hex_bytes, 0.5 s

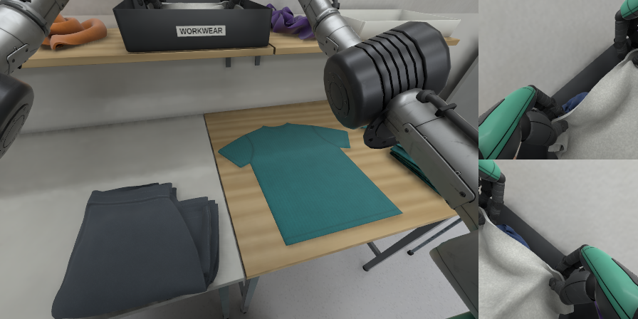R -28 75 687, -27 84 47, -41 -54 74, 0, tips 21 47 122, 22 64 127, 5 57 126, -13 50 121, -27 52 110. L -209 74 642, -2 84 54, 2 54 -84, 0, tips 20 -43 123, 24 -59 127, 7 -53 127, -12 -47 122, -28 -49 109. Base. Head -12 36. Camera 1281, 2 70 72, 100 -3 0

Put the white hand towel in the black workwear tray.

7EF7FE89478A7E3819FFF8008008008008008008008008008008008008008008007F87F58708617E37D4FFF800800800800800800800800800800800800800800800800800800800800
